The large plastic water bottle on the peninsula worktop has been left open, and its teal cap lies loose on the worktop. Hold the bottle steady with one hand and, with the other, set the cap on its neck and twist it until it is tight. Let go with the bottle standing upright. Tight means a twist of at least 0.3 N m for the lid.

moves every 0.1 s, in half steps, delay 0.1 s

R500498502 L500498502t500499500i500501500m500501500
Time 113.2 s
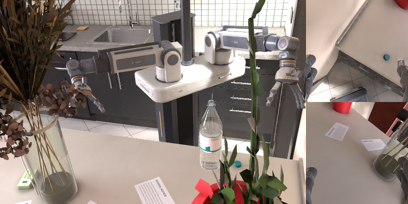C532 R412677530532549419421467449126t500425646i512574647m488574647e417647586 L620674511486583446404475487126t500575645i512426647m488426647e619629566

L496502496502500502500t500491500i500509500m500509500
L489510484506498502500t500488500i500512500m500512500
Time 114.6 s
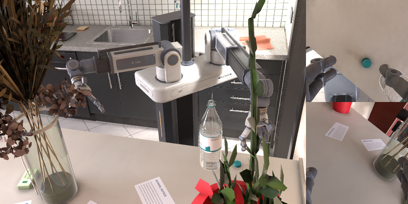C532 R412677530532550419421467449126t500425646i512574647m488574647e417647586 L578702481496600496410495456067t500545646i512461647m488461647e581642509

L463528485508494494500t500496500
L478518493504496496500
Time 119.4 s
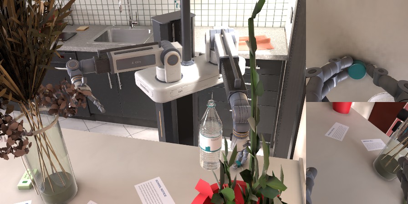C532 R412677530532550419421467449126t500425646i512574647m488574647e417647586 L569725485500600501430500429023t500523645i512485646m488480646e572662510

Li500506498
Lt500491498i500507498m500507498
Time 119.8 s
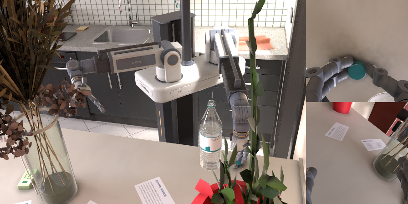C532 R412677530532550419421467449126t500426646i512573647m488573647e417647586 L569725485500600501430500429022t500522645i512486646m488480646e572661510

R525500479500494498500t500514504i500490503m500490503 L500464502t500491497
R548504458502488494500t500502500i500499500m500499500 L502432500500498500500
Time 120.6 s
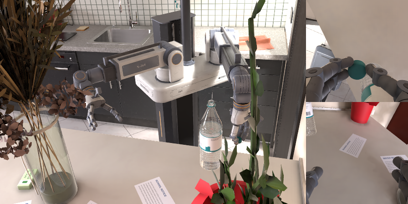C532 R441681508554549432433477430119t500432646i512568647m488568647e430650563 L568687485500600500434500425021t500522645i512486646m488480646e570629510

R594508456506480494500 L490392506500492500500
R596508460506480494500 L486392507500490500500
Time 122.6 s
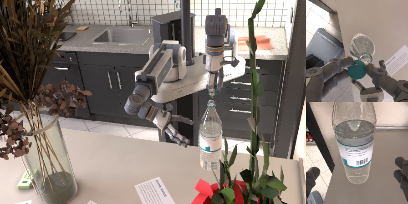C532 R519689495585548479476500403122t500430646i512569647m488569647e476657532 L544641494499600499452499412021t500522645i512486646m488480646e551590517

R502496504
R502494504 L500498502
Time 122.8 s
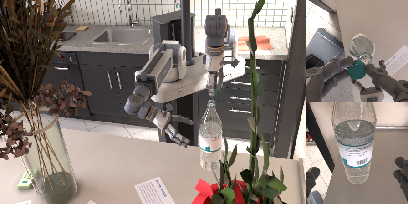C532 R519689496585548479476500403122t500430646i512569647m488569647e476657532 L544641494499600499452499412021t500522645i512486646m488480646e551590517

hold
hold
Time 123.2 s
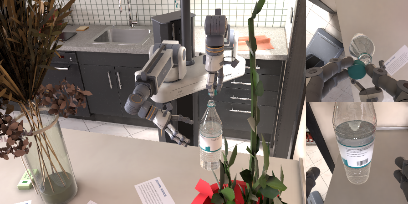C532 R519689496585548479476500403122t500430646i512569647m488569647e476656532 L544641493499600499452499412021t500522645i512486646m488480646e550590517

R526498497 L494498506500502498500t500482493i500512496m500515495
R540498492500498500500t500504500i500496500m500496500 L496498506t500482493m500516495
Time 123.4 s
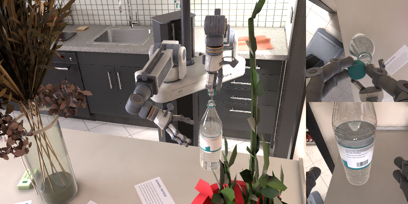C532 R522689495585548479476500403114t500434646i512565647m488565647e478656532 L543641494500600499451499413021t500521645i512487646m488480646e549590517

R550498490t500502500i500496500m500496500 Li500512495m500516494
R554498488t500502500i500496500m500496500
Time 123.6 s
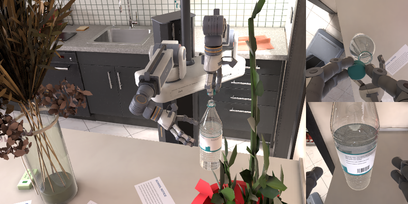C532 R527689494585548480477500403110t500435646i512563647m488563647e482657530 L543641494500600499451499413020t500521645i512487646m488480646e549590517

R554498490t500502500i500496500m500496500
R548498492t500503500i500496500m500496500
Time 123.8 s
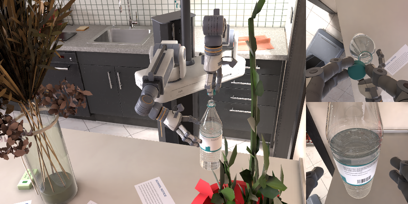C532 R533689492585548480477500403106t500437646i512560647m488560647e487657529 L543641494500600499451499413020t500521645i512487646m488480646e549590517

R540498492500500500500t500503500i500496500m500496500
R528498495t500503500i500496500m500496500
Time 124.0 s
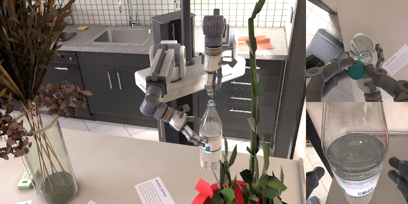C532 R537689491585548480477500403102t500439646i512558647m488558647e490657528 L543641494500600499451499413020t500521645i512487646m488480646e549590517

R518498499t500503500i500496500m500496500
R508496500t500503500i500495500m500495500
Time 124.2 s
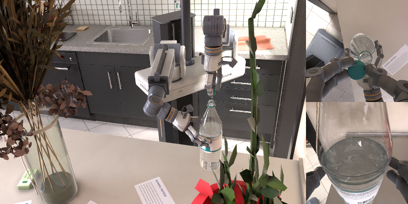C532 R539689491585548480477500403098t500441646i512556647m488556647e492657528 L543641494500600499451499413020t500521645i512487646m488480646e549590517

Rt500503500i500495500m500495500
Rt500503499i500495500m500495500
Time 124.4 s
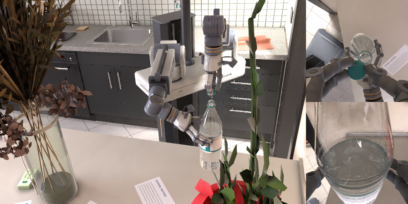C532 R539689490585548480477500403093t500442646i512553647m488553647e492657528 L543641494500600499451499413020t500521645i512487646m488480646e549590517

Rt500504500i500495500m500495500
Rt500504500i500495500m500495500
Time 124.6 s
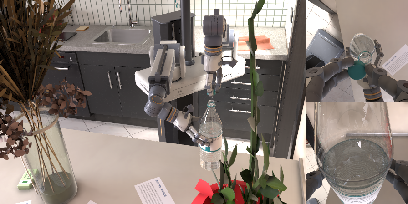C532 R539689491585548480477500403088t500445646i512550647m488550647e492657528 L543641494500600499451499413020t500521645i512487646m488480646e549590517

Rt500504500i500495500m500495500
Rt500504500i500495500m500501500
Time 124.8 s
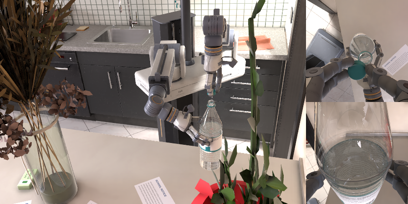C532 R539689490585548480477500403084t500447646i512548647m488548647e492657528 L543641494500600499451499413020t500521645i512487646m488480646e549590517

R502498504t500504500i500501500m500501500
Rt500499500i500499500m500499500
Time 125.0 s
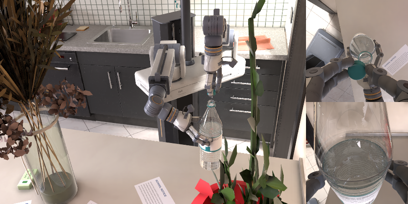C532 R539689490585548480477500403083t500449646i512548647m488549647e492657528 L543641494500600499451499413020t500521645i512487646m488480646e549590517

Rt500507500i500493500m500493500
Rt500515500i500486500m500487500
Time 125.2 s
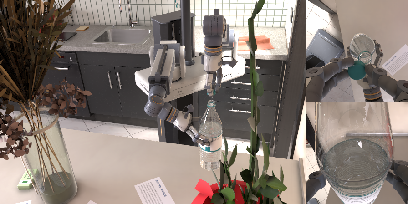C532 R539689491585548480477500403082t500449646i512548647m488549647e492657528 L543641494500600499451499413020t500521645i512487646m488480646e549590517

Rt500521498i500482499m500482499
hold
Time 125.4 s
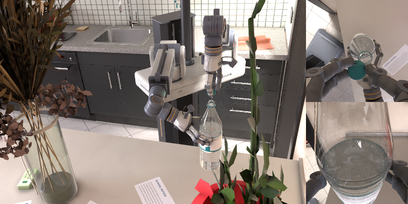C532 R539689490585548480477500403079t500451646i512547647m488547647e492657528 L543641494500600499451499413020t500521645i512487646m488480646e549590517

Rt500521498i500482499m500482499
Rt500520498 L500496502
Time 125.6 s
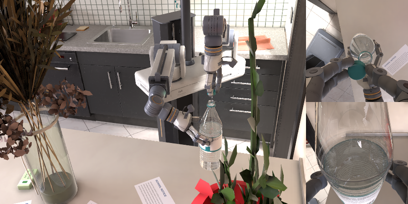C532 R539689491585548480477500403078t500452646i512546647m488547647e492657528 L543641494500600499451499413020t500521645i512487646m488480646e549590517

Ri500482498
hold
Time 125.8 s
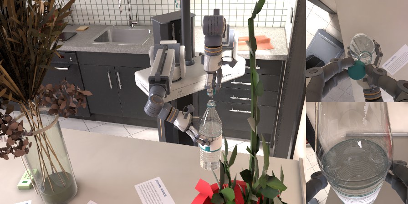C532 R539689491585548480477500403077t500452646i512546647m488547647e492657528 L543641494500600499451499413020t500521645i512487646m488480646e549590517

hold
hold
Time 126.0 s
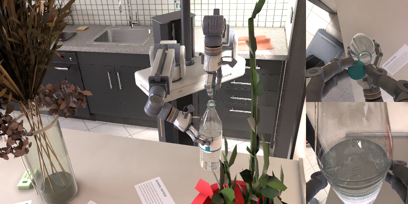C532 R539689491585548480477500403077t500452646i512546647m488547647e492657528 L543641494500600499451499413020t500521645i512487646m488480646e549590517

L502496504
hold
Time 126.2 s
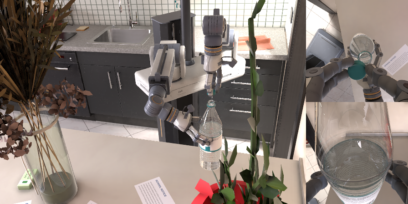C532 R539689490585548480477500403077t500452646i512546647m488547647e492657528 L543641494500600499451499413020t500521645i512487646m488480646e549590517

hold
hold
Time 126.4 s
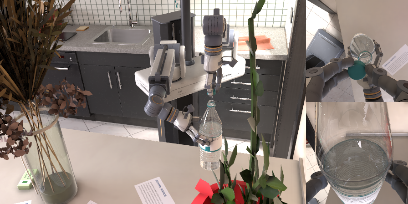C532 R539689490585548480477500403077t500452646i512546647m488547647e492657528 L543641494500600499451499413020t500521645i512487646m488480646e549590517

R500494504
R502488506
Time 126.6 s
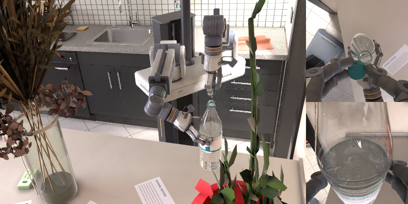C532 R539689491585548480477500403077t500452646i512546647m488547647e492657528 L543641494500600499451499413020t500521645i512487646m488480646e549590517

R505484514500496500500
R505482522500492500500
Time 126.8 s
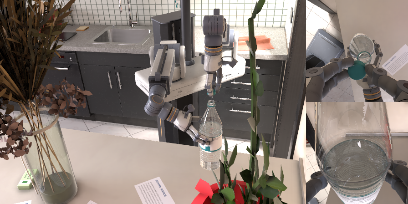C532 R540689492585549481478500402077t500452646i512546647m488546647e492656528 L543641494500600499451499413020t500521645i512487646m488480646e549590517

R503488522500492500500
R501494518
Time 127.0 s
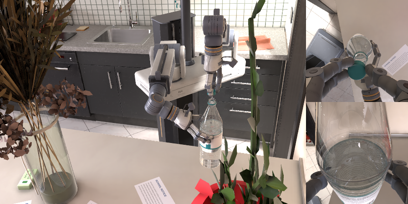C532 R540688494586549484481500402077t500452646i512546647m488546647e492655529 L543641494500600499451499413020t500521645i512487646m488480646e549590517

R500498510
R500498506
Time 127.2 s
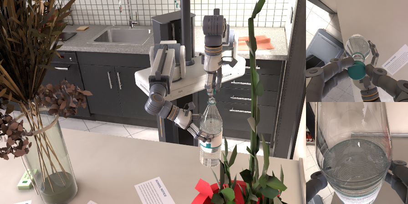C532 R540689495586549484481500402077t500452646i512546647m488546647e492656529 L543641494500600499451499413020t500521645i512487646m488480646e549590517

R500496504 Li500511496m500517494
hold
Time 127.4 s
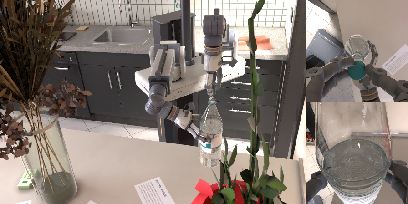C532 R540689495586549484481500402077t500452646i512546647m488546647e492656530 L543641494500600499451499413020t500521645i512487646m488480646e549590517

L502498504
hold
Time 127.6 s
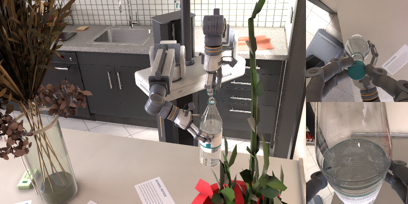C532 R540689495586549484481500402077t500452646i512546646m488546647e492656530 L543641494500600499451499413020t500521645i512487646m488480646e549590517

hold
L502502504
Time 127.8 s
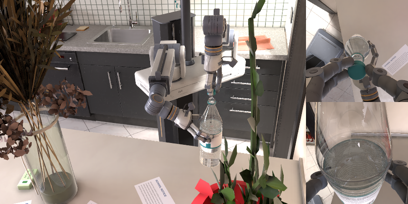C532 R540689495586549484481500402077t500452646i512546646m488546647e492656530 L543641494500600499451499413020t500521645i512487646m488480646e549590517

L502506502
L502512502
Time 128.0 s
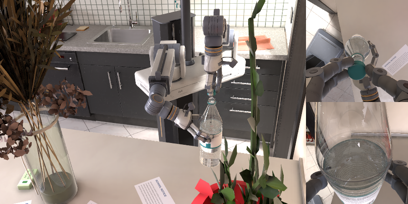C532 R540689495586549484481500402077t500452646i512546646m488546647e492656530 L543642494500600499451499413020t500521645i512487646m488480646e549591517

L502516504502500502500
L502518504
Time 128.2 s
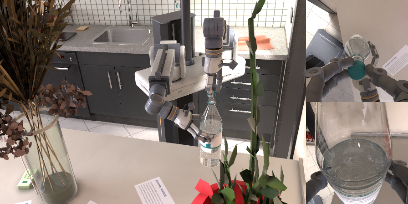C532 R540689495586549484481500402077t500452646i512546646m488546647e492656530 L543644494500600500451500413020t500521645i512487646m488480646e550593517

L502518504500500500500
L500516504
